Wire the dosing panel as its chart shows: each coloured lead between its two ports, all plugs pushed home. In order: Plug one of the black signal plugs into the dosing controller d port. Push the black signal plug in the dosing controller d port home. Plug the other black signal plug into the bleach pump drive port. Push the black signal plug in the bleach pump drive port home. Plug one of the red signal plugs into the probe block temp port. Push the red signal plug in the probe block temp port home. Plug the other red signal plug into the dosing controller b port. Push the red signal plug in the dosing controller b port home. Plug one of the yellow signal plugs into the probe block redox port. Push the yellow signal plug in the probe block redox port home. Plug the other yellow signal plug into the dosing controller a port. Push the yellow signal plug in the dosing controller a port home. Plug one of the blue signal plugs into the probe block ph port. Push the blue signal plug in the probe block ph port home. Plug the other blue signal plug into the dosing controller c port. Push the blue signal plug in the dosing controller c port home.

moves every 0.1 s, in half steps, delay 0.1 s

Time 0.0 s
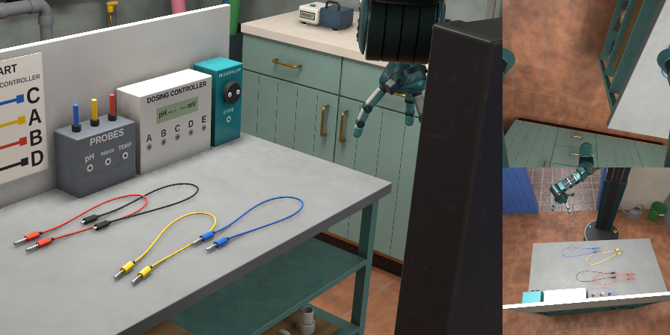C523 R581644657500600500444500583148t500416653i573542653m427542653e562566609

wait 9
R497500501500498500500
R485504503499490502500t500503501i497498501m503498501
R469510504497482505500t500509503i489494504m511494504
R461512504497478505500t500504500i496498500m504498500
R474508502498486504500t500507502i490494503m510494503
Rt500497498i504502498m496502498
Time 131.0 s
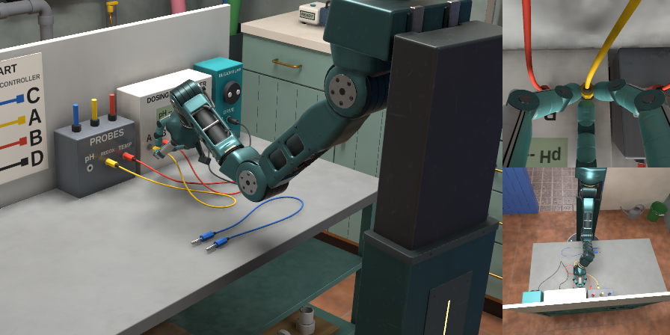C523 R451687731444566550418462458011t500486652i515508652m491505650e512671653

R495500504i493495497m502499499
Rt500506497i492495496m503498498
Rt500507497i491494496m504498498
Rt500508496i490494495m504498498
Rt500506497i492495496
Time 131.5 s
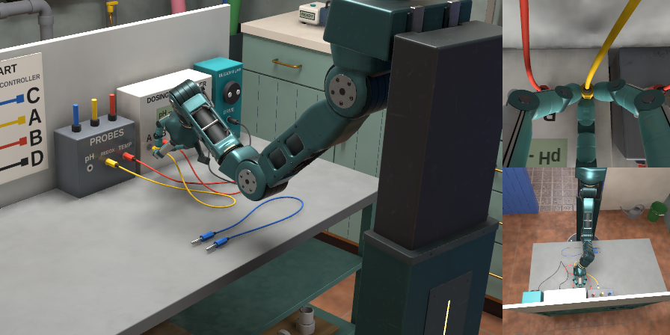C523 R451687732444566550418462458008t500486652i514508651m494504648e512671654

R500500500t500502499i497498499m499500500
R501500498t500499500i501500500m498501501
R502500497t500499500i501501500m497502501
R505500496t500498500i502501500m497502501
R509506494504500505500t500498500i502501500m497502501
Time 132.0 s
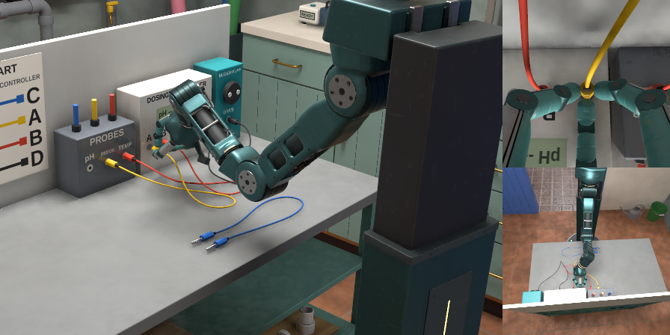C523 R451687732444566550418462458011t500485652i516509652m493504648e512671653

R511510490508498510500m498501500
R511514490512496515500t500493500i505503500m492505501
R511514490514496516500t500493500m490506502
R511514490514496516500t500494500m490506503
R507510493511498512500
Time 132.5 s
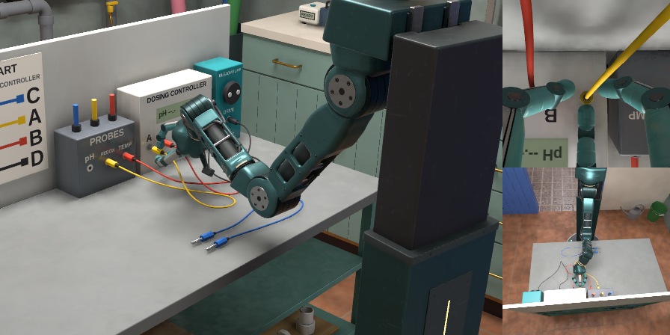C523 R453690729436555554423458452027t500477652i520512652m484509650e518677648

R505506496
R501502498m498501501
hold
Rt500502501i499499501m501499501
Rt500504500i497498500m504498500
Rt500505500i496498500
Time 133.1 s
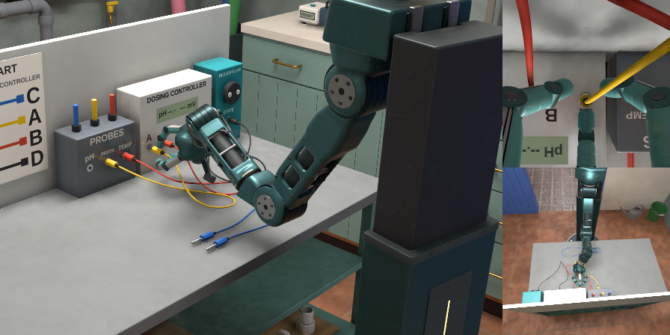C523 R454691729434550556425457450032t500476652i521512652m479512652e522680645

Rt500505500i495497500m505497500
Rt500505500
Rt500505500i496498500m499500500
Rt500505500i495497500
Rt500505500
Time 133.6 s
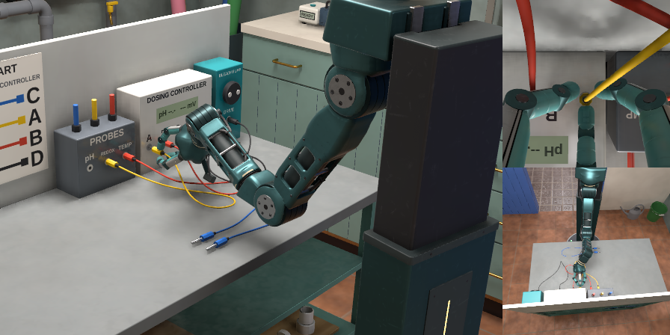C523 R454691729434550556425457450019t500484652i516509653m483510653e522680645

Rt500505500i495497500
Rt500505500i495497500
Rt500505500i495497500
Rt500505500i495497500
Rt500500499i495497500
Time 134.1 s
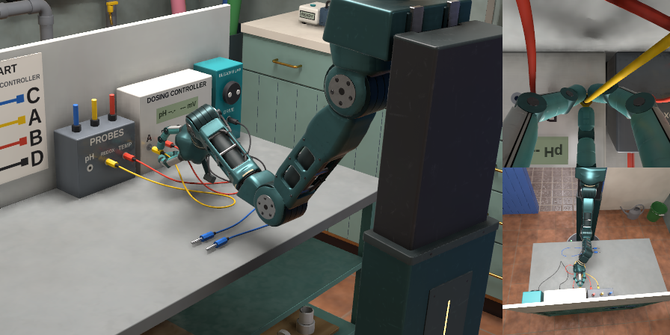C523 R454691729434551556425457450010t500491653i509505653m481511653e522680645

R495500504t500506497i493496496m508496497
R491500506t500511494i487493491m514492493
R487500509502500501500t500513494i486492490m516491493
R486502510t500513493i485491489m517490491
R486504510i484491489m518490491
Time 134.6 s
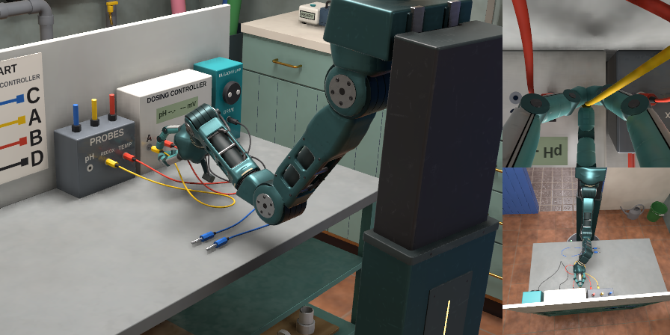C523 R453691729434550556425457450005t500494652i506503652m482510652e521680645

R482504513
R481504514
R479504515
R478504517
R478504517
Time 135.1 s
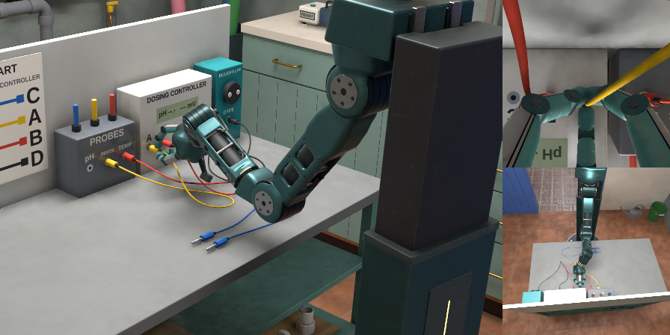C523 R452691731434549556425457450005t500494652i505503652m483510652e520679646

hold
hold
R492502505
R496500502t500508495i490494493m515491494
R497500501t500495499i502501498m507496498
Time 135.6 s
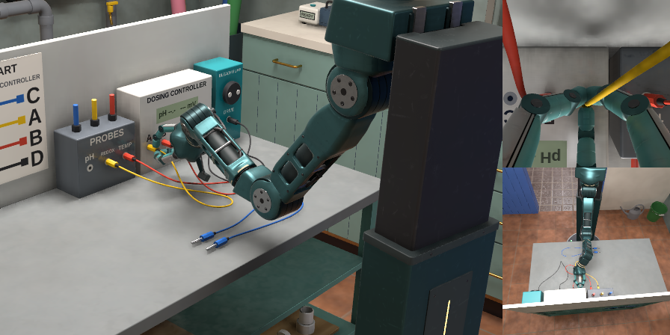C523 R451691732434549556425457450005t500494652i505503652m483510652e519678647

R500498500t500493500i506503500m506496500
R501496498t500487501i511506501m501500501
R505490496t500483501i516509501m494503501
R511474490t500489501i512507501m493504500
R517454485500498500500t500495500i506503500
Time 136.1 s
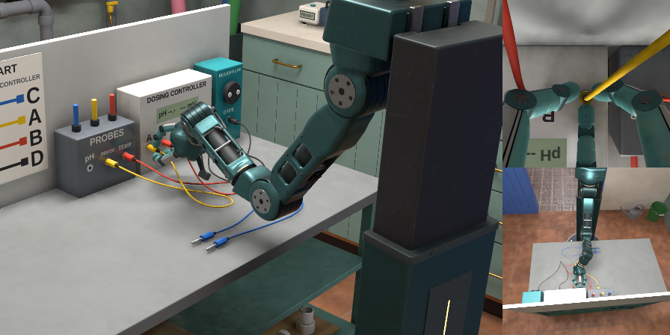C523 R451690731434550556425457450022t500480652i516509652m483510653e519678647

R530440472498494499500m498501500
R540438456499486497500t500501500i499499500m501500500
R541456448500476496500
R536478444500468496500
R527496446500464493500
